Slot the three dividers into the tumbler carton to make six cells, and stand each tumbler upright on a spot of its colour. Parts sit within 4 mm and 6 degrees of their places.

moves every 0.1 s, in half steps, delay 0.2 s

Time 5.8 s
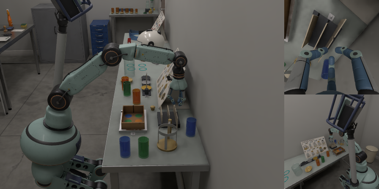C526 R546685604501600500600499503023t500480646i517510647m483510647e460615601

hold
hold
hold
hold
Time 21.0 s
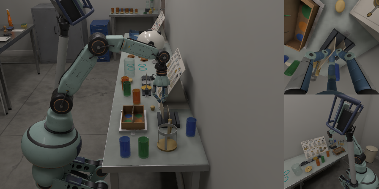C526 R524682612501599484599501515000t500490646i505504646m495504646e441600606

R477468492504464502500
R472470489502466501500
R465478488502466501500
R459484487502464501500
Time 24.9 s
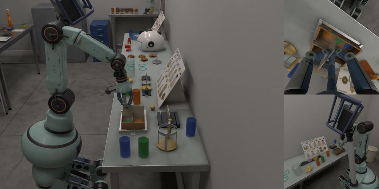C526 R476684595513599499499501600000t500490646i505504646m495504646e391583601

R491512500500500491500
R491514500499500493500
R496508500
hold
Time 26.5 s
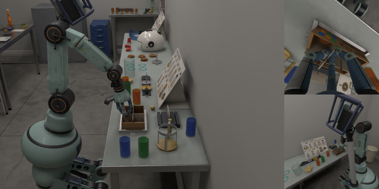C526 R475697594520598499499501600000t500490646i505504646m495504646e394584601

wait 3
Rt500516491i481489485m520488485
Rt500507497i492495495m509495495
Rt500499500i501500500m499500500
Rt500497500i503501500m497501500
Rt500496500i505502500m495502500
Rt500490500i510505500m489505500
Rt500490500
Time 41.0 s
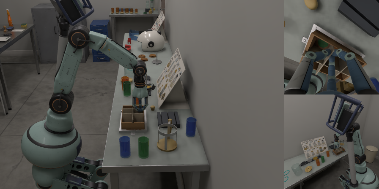C526 R494697609500600503504503400000t500490646i505504646m494504646e421589601

Rt500511494i486491491m514492491
Rt500502499i497498499m503498499
Rt500498500i501501500m499501500
Rt500497500i504502500m496502500
Rt500493500i509504500m492504500
Rt500490500i510505500m491504500
Rt500493500m493504500
Rt500498500
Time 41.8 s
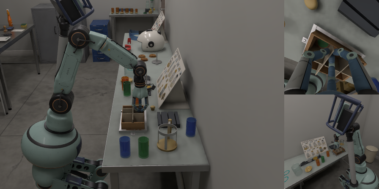C526 R494697609500600503504503400015t500482646i512508646m487507646e421589601

hold
Ri502500501m499501501
R500498500
R500492500i502500501
R500482500
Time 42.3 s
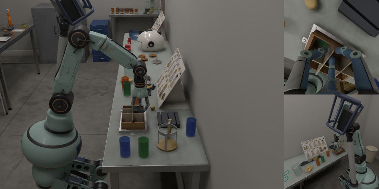C526 R494697609500600503504503400023t500480646i516510646m483510646e421589601

R500468500
R500462500
R500470500
R500482500
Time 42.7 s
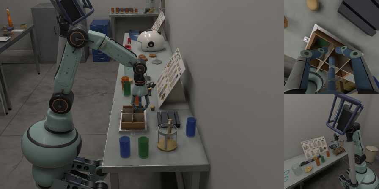C526 R494692609500600503504503400024t500480646i517510647m483510647e418588601

R500492500
hold
hold
R500490500498496499500t500496500i503502500m497501500
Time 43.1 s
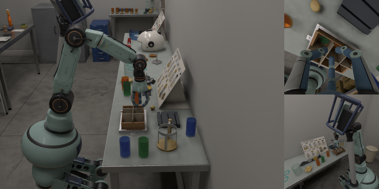C526 R494688609500600503504503400024t500480646i517510647m483510647e417588600

R499478497498490499500t500484500i513508500m487507500
R498464490499480497500t500481500i516510500m483509500
R495456479497474496500
R493460462496470495500
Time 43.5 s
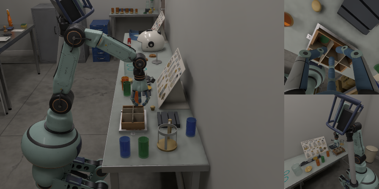C526 R494685608500600502510502401040t500471647i524514647m476513647e414587600

R489470444495466497500
R486484429495466497500
R483494418495464497500
R481498413493464496500
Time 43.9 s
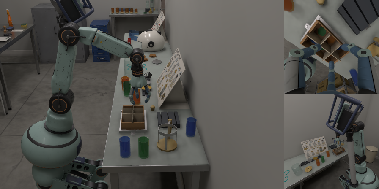C526 R492677598503600500533499406062t500461646i534520647m466519647e408586600

R481500413493466496500
R481500413492466498500
R481500413492464498500
R481500413492464498500
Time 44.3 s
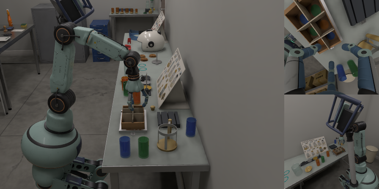C526 R488677579507600497557494418063t500461646i534520647m466519647e406585601

R483500414492466498500
R483500414491466500500
R483500414491466500500
R481500413491466500500
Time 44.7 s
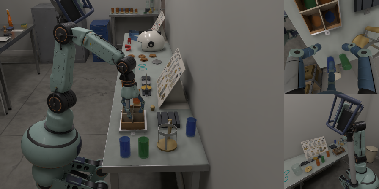C526 R484677560510599494576489436063t500461646i534520647m466519647e407585601

R479502412491464500500
R482502415491466500500
R484502416491466500500
R484508428491468500500
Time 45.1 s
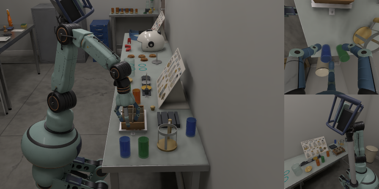C526 R480677541512599492590486459063t500461646i534520647m466519647e411586598

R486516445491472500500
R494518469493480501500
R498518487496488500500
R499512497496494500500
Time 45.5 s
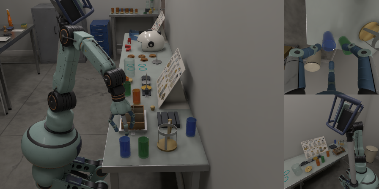C526 R477679527515598489597484481063t500461646i534520647m466519647e415587593

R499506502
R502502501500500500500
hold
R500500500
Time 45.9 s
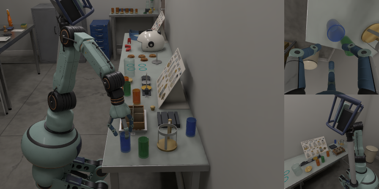C526 R477682526515598488598483486063t500461646i534520647m466519647e415587593

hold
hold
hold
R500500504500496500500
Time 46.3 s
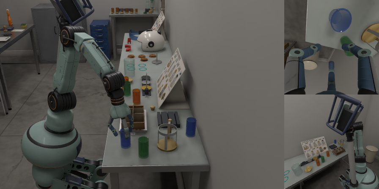C526 R477682526515598488598483485063t500461646i534520647m466519647e415587593

R500500513500490500500
R498500524500484500500
R498500533500478500500
R496500541502472501500
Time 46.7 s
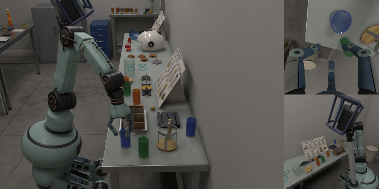C526 R477682528516598489598483491063t500461646i534520647m466519647e414587595

R496500546502470501500
R498500542500472500500
R498498538500474500500
R499500527500482500500
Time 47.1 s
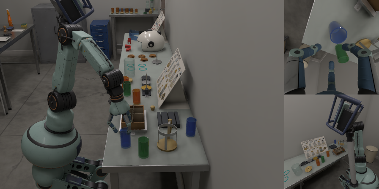C526 R477682537517598492598484511063t500461646i534520647m466519647e410586599

R500500516500490500500
R499500506502494501500
R499500502
R500502500500500500500
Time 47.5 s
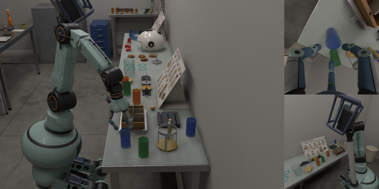C526 R476681542518598494596484523063t500461646i534520647m466519647e408586600

hold
hold
hold
R501508507
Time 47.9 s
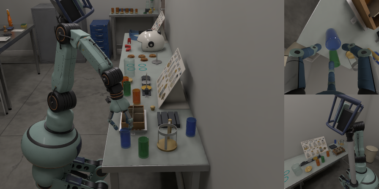C526 R476682542518598494596484523063t500461646i534520647m466519647e408586600

R500518513
R500532513
R500542509
R500540504
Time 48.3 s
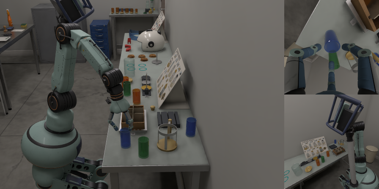C526 R476686545518598494596484523063t500461646i534520647m466519647e408586600

R499530502
R500516500
hold
hold
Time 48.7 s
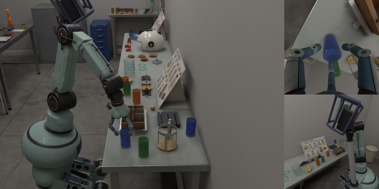C526 R476692545518598494596484523063t500461646i534520647m466519647e411586598

hold
Rt500511500i490494500m510495500
Rt500503500i495497499m505498499
Rt500503500i496498500m504498500
Rt500505500i499499500m505497500
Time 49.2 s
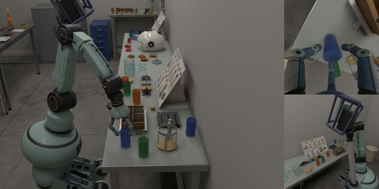C526 R476692545518598494596484523051t500467647i529517647m471517647e411586598

Rt500505499i495497499m505497499
Rt500508498i490494497m510494497
Rt500509497i486492495m513492495
Rm512493495
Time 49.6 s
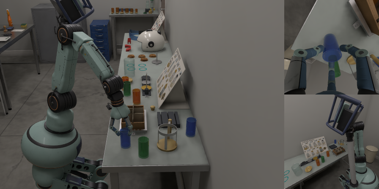C526 R476692545518598494596484523047t500469646i528516647m473516647e411586598

hold
hold
R500486500
R500468500m511494496
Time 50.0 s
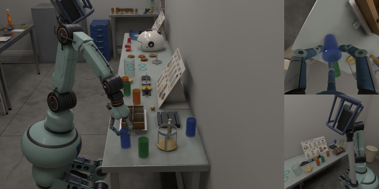C526 R476692545518598494596484523046t500469646i527516646m473515646e411586598

R500442500
R500422500
R504414502500488500500
R509416505499474502500
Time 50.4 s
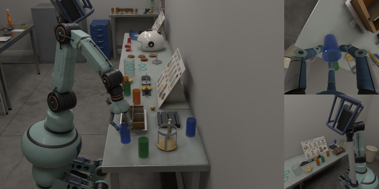C526 R476681545518598494596484523046t500469646i527515646m473515646e406585602

R517426511501466503500
R525436520501464503500
R538456532501464503500
R550472543499464502500
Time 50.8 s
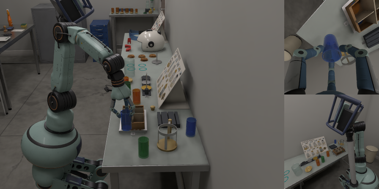C526 R479664548517598498588485545046t500469646i527515646m473515646e405585603

R553488553499464502500
R552496564502464501500
R541500572503464499500
R524500579501464498500
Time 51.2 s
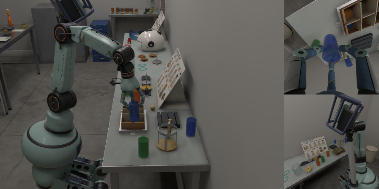C526 R490660560516599503573487567046t500469646i527515646m473515646e407585601

R505500584501464498500
R494500588503464499500
R491506579503466499500
R490514561503472499500
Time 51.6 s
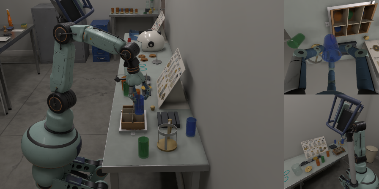C526 R493660578515599507551486585046t500469646i527515646m473515646e404585602

R494518536501480498500
R498518512501486498500
R499512502
R500506500502498501500
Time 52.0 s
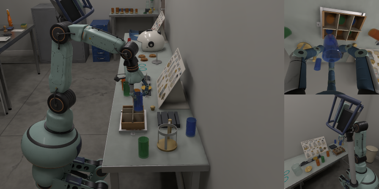C526 R491664587514598510536486592046t500469646i527515646m473515646e401584602

hold
hold
hold
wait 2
R500512500
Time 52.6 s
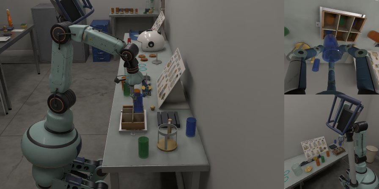C526 R491665587514598511535485592046t500469646i527515646m473515646e402584602

R500524500499500502500
R501534498498498504500
R501540498
R500538500
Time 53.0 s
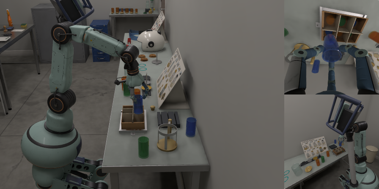C526 R492670587512599510535486593046t500469646i527515646m473515646e404585601

R500534500
R500538500
R500544500
R500548500
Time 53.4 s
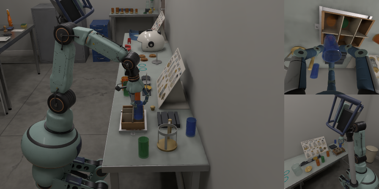C526 R492678587512599510535486593046t500469646i527515646m473515646e407585600

R500548500
R500536500498500499500
R498526499
R500518500
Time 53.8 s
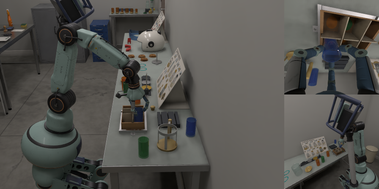C526 R492688587512599510535487593046t500469646i527515646m473515646e411586599

R500516500
hold
hold
R499502502t500507498i491494497m507496498
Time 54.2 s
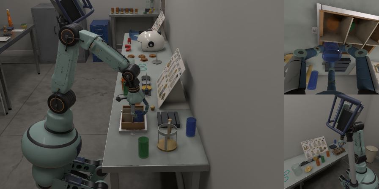C526 R492691586512599509535487593046t500469646i527515646m474515646e412586599

Rt500503499i497498499m503498499
Rt500499500i501501500m499500500
Rt500497500i503502500m498502500
Rt500495500i504502500m496503500
Rt500492500i506504500m494504500
Rt500495500i505503500
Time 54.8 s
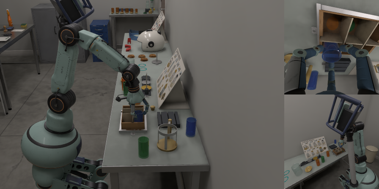C526 R492692587512599509535487593051t500466646i529517646m471516646e412586599

hold
R501496498
R501486498
R500472500500502500500
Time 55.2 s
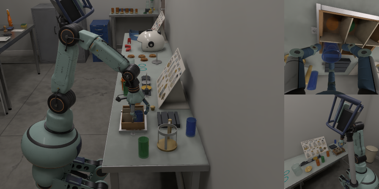C526 R492692587512599509535487593063t500460646i534520647m466519646e412586599

R499460502502504501500
R499450502501510503500
R502452510501520503500
R499464522503530504500
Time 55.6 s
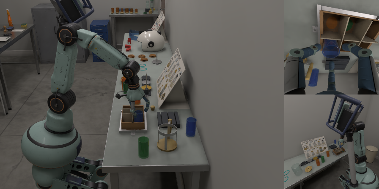C526 R492685587512599510537486592063t500460646i534520647m466520646e408586600

R498478538504534505500
R499488549505536503500
R497496557504536502500
R496500559503536504500
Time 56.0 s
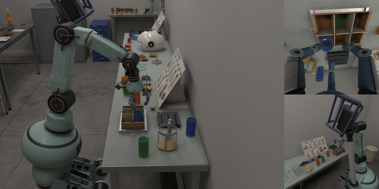C526 R491678593512599509557486581063t500460646i534520647m466520646e404585600

R497500560504534505500
R497500560505534503500
R496500562505536503500
R496500562504536505500
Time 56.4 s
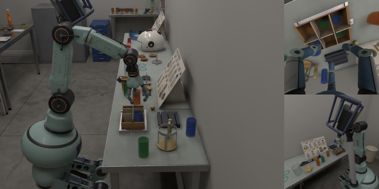C526 R491677606511599508577486562063t500460646i534520647m466520646e403585600

R497500560504536505500
R497500560504536502500
R496500559504536502500
R496500562505536503500
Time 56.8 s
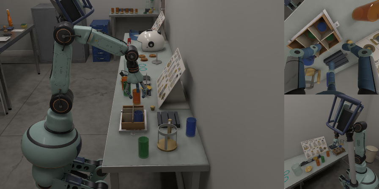C526 R490677619511599507591487538063t500460646i534520647m466520646e404585599

R497500560505534503500
R496502562505536503500
R495502561505536503500
R496500559504536502500
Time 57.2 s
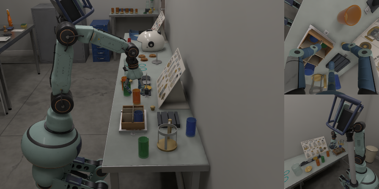C526 R489677632511599507599488512063t500460646i534520647m466520646e407585599

R496500562503536504500
R496500562504534505500
R496502559505536503500
R496504554504536502500
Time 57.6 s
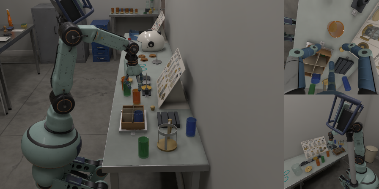C526 R488677646510599506598491484063t500460646i534520647m466520646e412587602

R498514542504532502500
R498522529504530502500
R500522513504522502500
R500516504502512501500
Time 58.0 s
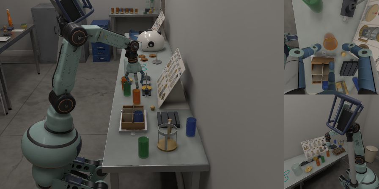C526 R487680656510599506591493459063t500460646i534520647m466520646e416588605

R500508500
R500504500500502500500
hold
hold
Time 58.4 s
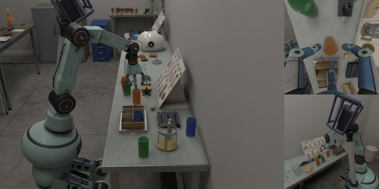C526 R487682658510599506587494452063t500460646i534520647m466520646e417588606

hold
R498510499
R497520496501500498500
R499530497
